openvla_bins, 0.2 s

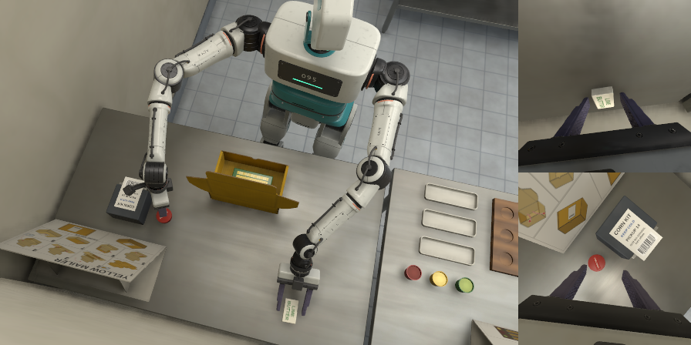R -339 99 1383, -16 38 91, -27 -90 33, 85. L 107 452 1339, -12 88 46, 98 17 -7, 73. Base. Camera 2272, 0 -35 -93

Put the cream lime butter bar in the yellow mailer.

130 145 140 127 127 127 168 128 128 128 128 128 128 65 128 128 128
